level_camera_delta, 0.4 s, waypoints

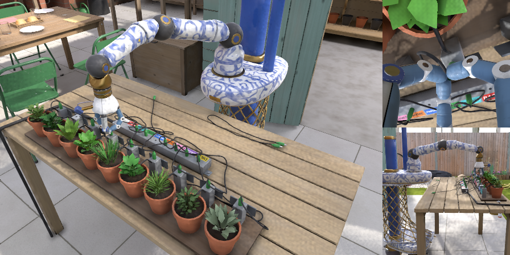R -306 621 847, -1 100 -4, -2 4 100, 2, tips 0 -7 133, 12 2 131, -8 1 132. Base. Camera 736, -1 58 81, 100 1 0

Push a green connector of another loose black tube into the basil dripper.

R499506505501500500498t500504499i492500499m506500498 B500500500
